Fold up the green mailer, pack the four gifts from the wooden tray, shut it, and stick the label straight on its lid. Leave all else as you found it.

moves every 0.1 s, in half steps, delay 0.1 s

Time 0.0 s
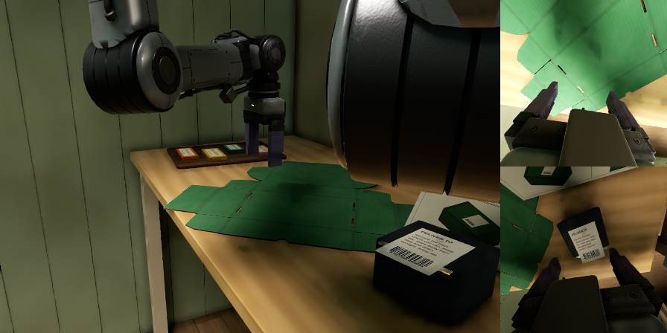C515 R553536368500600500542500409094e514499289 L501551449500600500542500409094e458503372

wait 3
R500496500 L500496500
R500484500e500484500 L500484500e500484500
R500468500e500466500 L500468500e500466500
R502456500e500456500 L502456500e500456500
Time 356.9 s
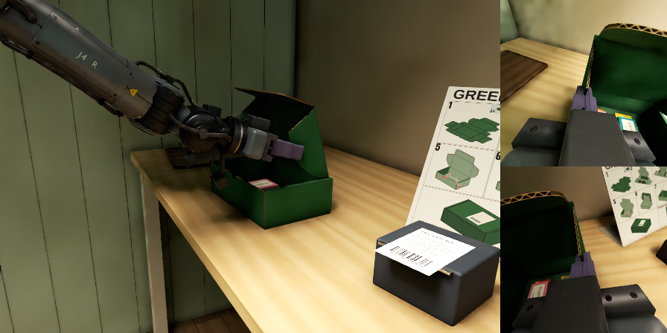C515 R517545433587530540541501409004e417475363 L492545482581528551553498415003e376475448

R489542493498500502516 L486548495e521508514
R496524498 L494528499e515504509
Le510502503
L500508500502498504500
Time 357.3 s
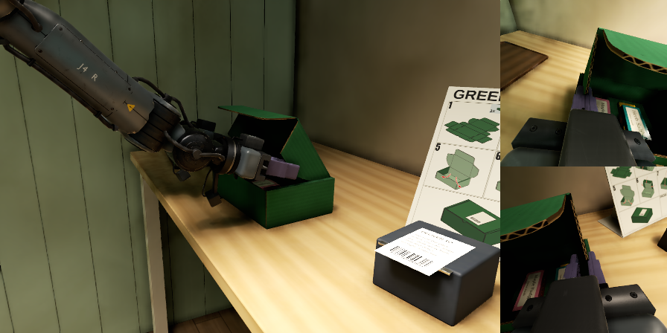C515 R515552432586531540542501409020e419475364 L489552481581530550553499415003e378476451

hold
hold
R498498500 L502504502
R486494495
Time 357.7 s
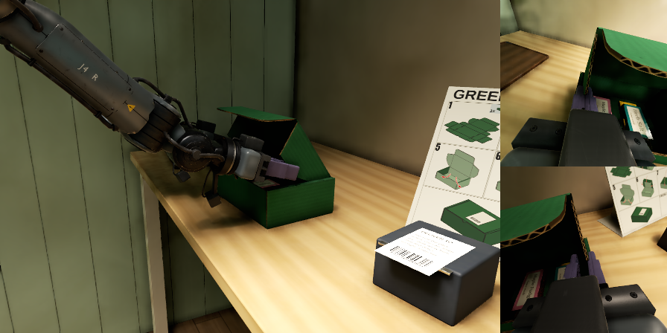C515 R515552432586531540541501409020e418475364 L489552480581530551553499415003e379476450

R475490488
R467490483
R474488480498500500538
R500484458496496500500
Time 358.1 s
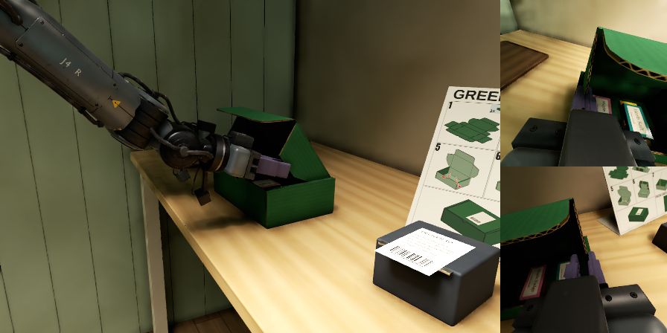C515 R509550429586532539541500409020e413473360 L489552480581531550553499415004e379476450

R526480434492492499500
R534478431486484499500
R531476443480478498500 L500502502502498502508
R528466456476476498500
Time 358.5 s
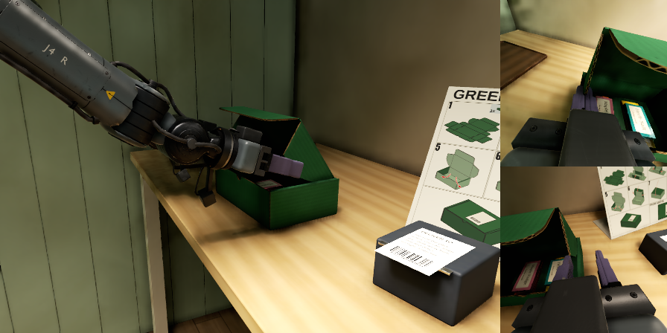C515 R514545417581536547553492415060e415471344 L490552479582531549552499414004e379476451

R525452470476476498500
R524444480476476498500
R521440490476478498500 L490504525502492502508
R520436498476478496500
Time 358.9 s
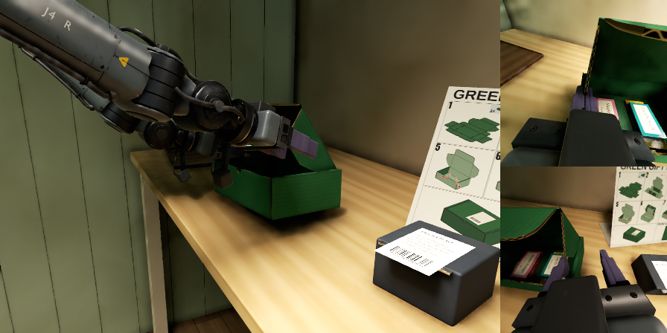C515 R516535416569546556570478432060e421468329 L491552477582531548551498414006e378476450

R520436504476478496500 L489506527504494502508
R518436506476478496500
R506440519478474498500
R493454535478474500500 L500502500500498502497
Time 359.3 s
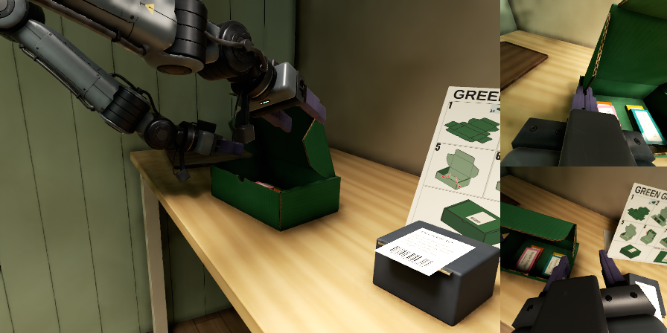C515 R518522419559555559580465452058e429466321 L489552481581531550553500415004e379476451

R486464543476474500500
R477476552476474500500
R475486554476472500500
R471492556478472500500
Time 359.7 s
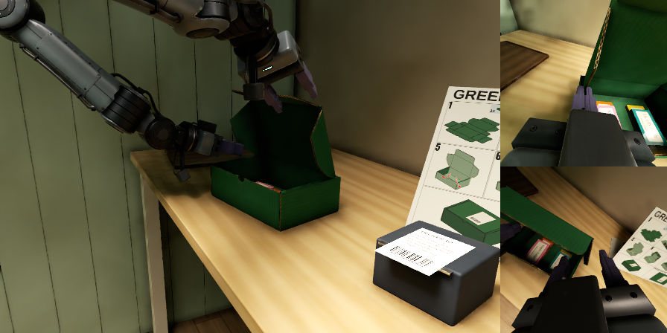C515 R514516430547566558588459476058e438469323 L489552480581531550553500415002e379476450

R471494556478474500500
R469496555476474500500 L498500502
R471494554476472500500
R469494553476472500500e531524555 L500500502500498500508
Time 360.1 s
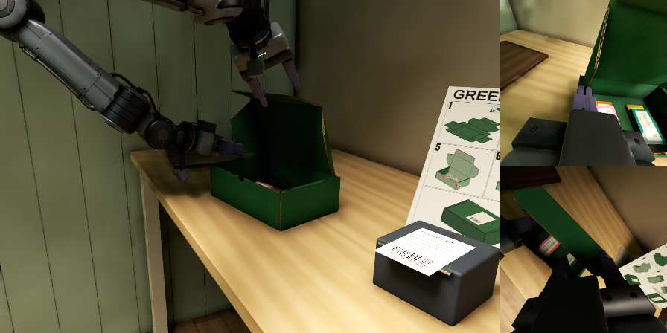C515 R508515442536576554590456502058e447473331 L489552480581531550553500415002e379476451

R469494553476474500500e524524564
R469494555476474500500 L500500502
R471494556478472500500
R471494554478472500500
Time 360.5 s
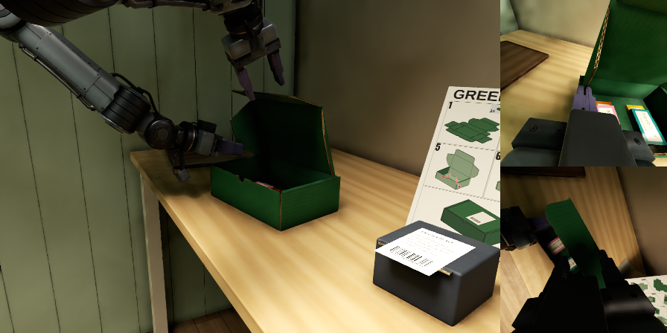C515 R501514454526585546586458528058e452478347 L489552481580531551553500415002e379476450

R469498553478476500500
R468510561484484501500
R468524563492492501500
R480520540
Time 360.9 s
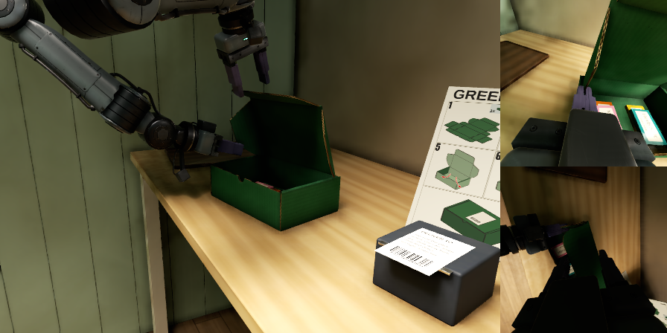C515 R494516467520590538582463544058e458479361 L489552481580531551553500415002e379476450

hold
hold
hold
R489476469504502500503 L500500500500500500490
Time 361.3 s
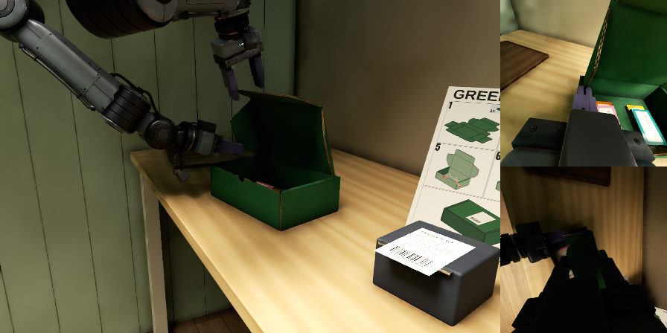C515 R493517468520590538582463544058e459479362 L489552481580531551554500416002e379476450

R480458438508506501500
R490468429516514503500
R514486437524522506500
R527498442528524507500
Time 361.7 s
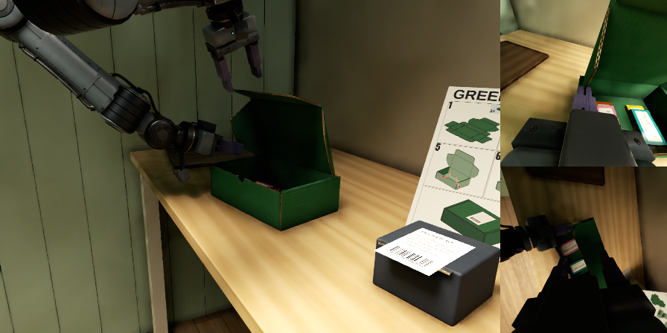C515 R492510455522586546587461531061e449478347 L489552481581531550553500415002e379476450

R533504445530524507500
R535506445530524507500
R535506445528524507500 L500500500500500500518
R535506443528524507500
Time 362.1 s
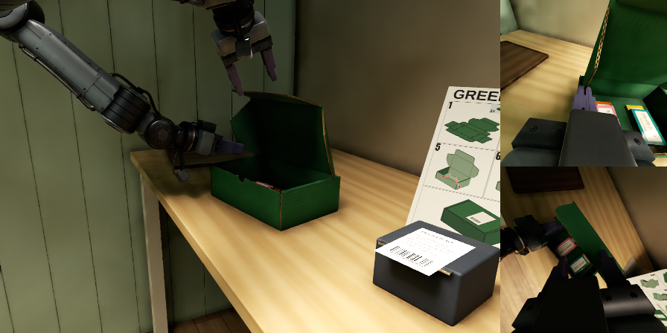C515 R499511442528575560592462506061e439474333 L489552480581531550553500415002e379476451

R535504443528524505500
R537504443528524505500e459474460
R537506443528524507500 L498500500
R535506443528524507500 L485492491
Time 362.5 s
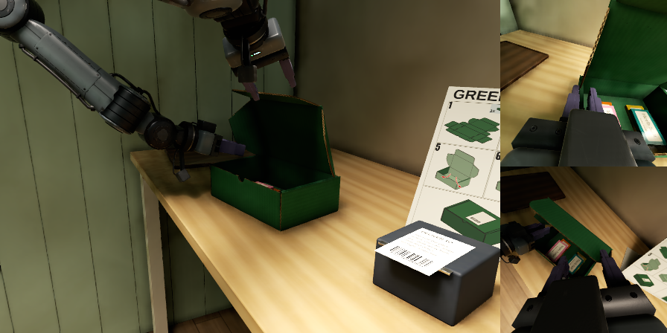C515 R507512430536563569593467481061e431468323 L489552481581531550553500415020e378476451

R537508443528524507500 L471482483500502500540
R535512445528524507500 L469472487500504500500
R536520453528524507500 L476462498502508500500
R533536473530524507500 L484456503502508500500
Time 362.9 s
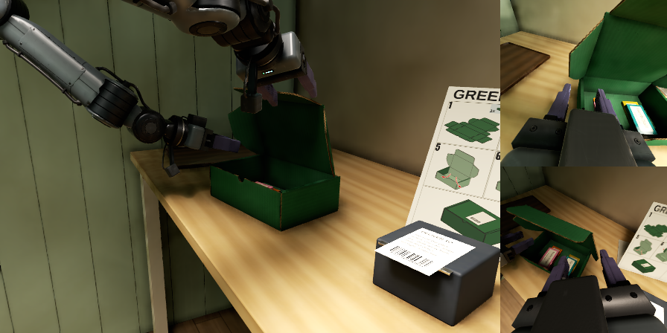C515 R515515418546550573589478459061e426465320 L483546478582531548550500414060e368474451

R529550495530526505500 L485456507500508500500
R523556514528526505500 L489454507500510498500
R520556528526524506500 L493456509500510498500
R525556538524520506500 L509470513500508500500
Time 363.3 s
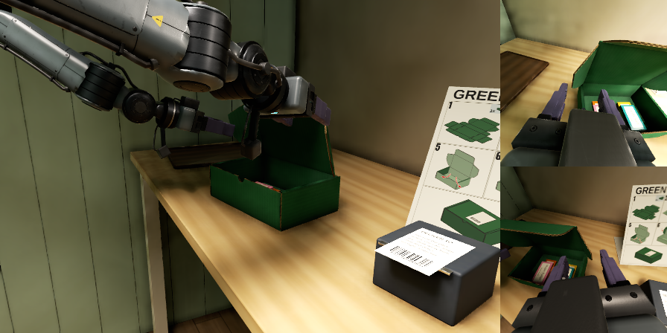C515 R521527420558536573580493440061e422470332 L481537480585531542544500410060e358472455

R528552543518516504500 L523482516500508500500
R521530530510510503500 L519492512
R507510511 L505498507
hold
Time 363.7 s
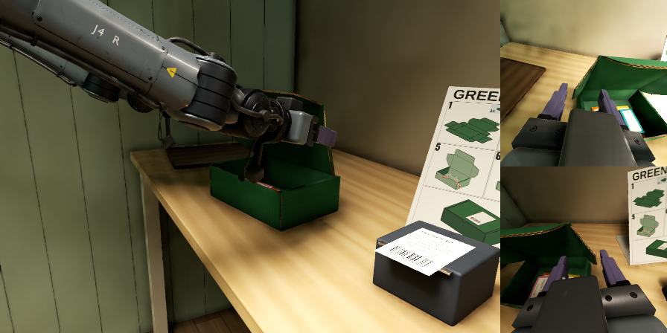C515 R525534426563531571574501433061e425474342 L484534482587531539541500409060e358473459

hold
hold
Le501504514
Le501506528
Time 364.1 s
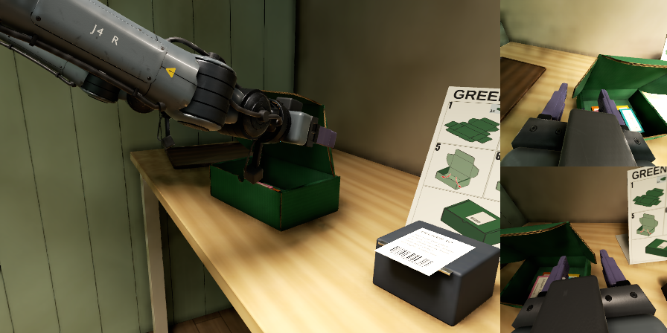C515 R525534426563531571575501433061e425474341 L484534482587531539541500409060e358473460

R500500502 L502500500e503506532
R507508509 L512506505e514508523
R515516515 L519516508
R520518520 L525520510
